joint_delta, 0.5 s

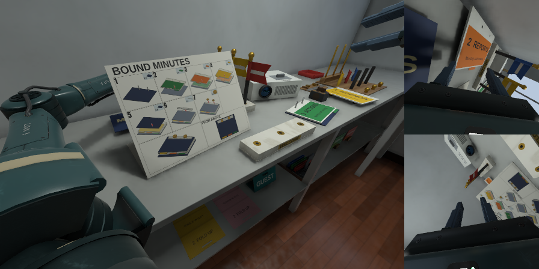R joints 121 18 -97 70 -50 34 104, 592 90 333, 46 82 -36, -55 -6 -83, 40. L joints 107 87 -106 65 -59 44 51, 526 657 75, 81 -6 -58, 58 -3 82, 70. Torso joints 186. Base. Head 43 34. Camera 94 61 353, 60 57 -56, 69 -73 0

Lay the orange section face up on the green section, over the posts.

R500500500499500500500500 L433442485428591445445500 B500500500 E500500
